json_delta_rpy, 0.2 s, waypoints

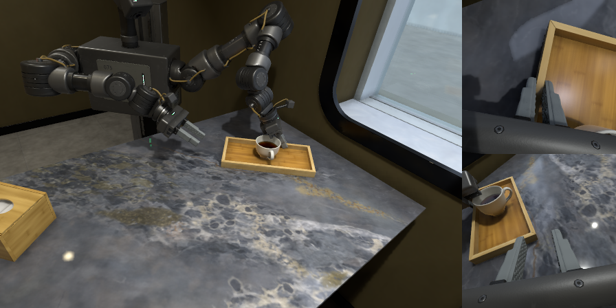R 409 363 104, 15 88 -45, 99 -17 0, 36. L 244 653 23, -3 55 -83, 100 7 1, 10. Camera 1167 539 612, -81 -7 -59, -14 99 7

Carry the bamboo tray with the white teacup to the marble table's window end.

{"right": {"position": {"x": 0.1, "y": -0.5, "z": 0.1}}, "left": {"position": {"x": -0.1, "y": -0.5, "z": 0.7}, "rotation": {"roll": 0.0, "pitch": 0.2, "yaw": 0.3}, "grip": 0.00}}
